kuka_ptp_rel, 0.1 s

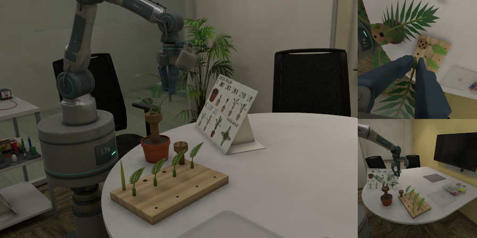R joints 0 15 101 -6 64 112, 527 -24 322, -1 -9 -100, 94 -33 2, 11. Torso joints 145. Base. Camera 1189 -1202 652, -45 84 -31, 89 46 -5

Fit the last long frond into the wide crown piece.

PTP_REL {A1 -0.85, A2 -2.68, A3 3.28, A4 0.25, A5 0.02, A6 8.37}
GRIP(0.0)
